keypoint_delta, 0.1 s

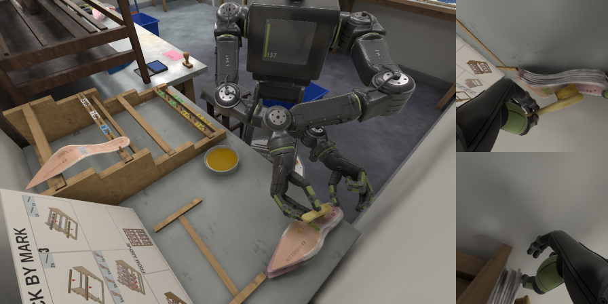R 314 541 295, -24 27 -93, 96 -10 -27, 40, tips 14 19 124, 23 74 125, 6 75 125, -10 40 66, -21 39 60. L 186 466 240, 66 11 -74, 60 -68 43, 4, tips 12 -37 123, 21 -54 126, 4 -58 126, -13 -59 121, -28 -65 110. Base. Camera 1387, -1 75 67, 100 1 0

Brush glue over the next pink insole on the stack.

R500503500495502501504500498t508498500i500500501m500499500r500500499l500500500 L484501488500503499506498503t503488496i500507498m500501500r500503499l500500500
